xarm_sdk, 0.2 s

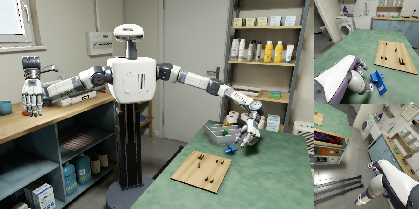R 377 -528 270, 0 0 -100, 100 0 0, 96, tips 15 -12 123, 21 106 124, 4 106 125, -13 107 122, -28 104 102. L 650 388 60, -17 -56 -81, -96 30 0, 28, tips 15 -17 124, 15 -76 126, 6 -43 74, -10 -40 66, -21 -39 59. Base. Camera 1493 -397 600, -89 35 -30, 37 93 0
right.set_servo_cartesian([377.4, -528.3, 270.4, 180.0, 0.0, 90.0])
right.set_gripper_position(850)
right.move_thumb(14.9, -12.1, 123.1)
right.move_index(21.1, 105.7, 124.2)
right.move_middle(3.9, 106.3, 125.3)
right.move_ring(-12.5, 106.7, 121.6)
right.move_little(-28.1, 104.4, 102.2)
left.set_servo_cartesian([650.0, 388.4, 59.6, -179.7, -35.9, -107.4])
left.set_gripper_position(244)
left.move_thumb(15.1, -17.2, 124.3)
left.move_index(15.3, -76.0, 125.5)
left.move_middle(6.4, -43.5, 74.1)
left.move_ring(-9.8, -40.5, 66.2)
left.move_little(-21.1, -39.4, 59.4)
base.move(0.0, 0.0, 0.0)

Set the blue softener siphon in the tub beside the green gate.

right.set_servo_cartesian([377.5, -528.2, 270.4, 180.0, 0.0, 90.0])
left.set_servo_cartesian([646.6, 379.4, 45.7, -179.6, -36.4, -107.0])
left.move_thumb(15.4, -17.7, 124.3)
left.move_index(15.3, -76.1, 125.5)
left.move_middle(6.4, -43.4, 74.1)
left.move_ring(-9.9, -40.7, 65.3)
left.move_little(-21.7, -39.4, 58.9)
base.move(0.0, 0.1, 0.0)
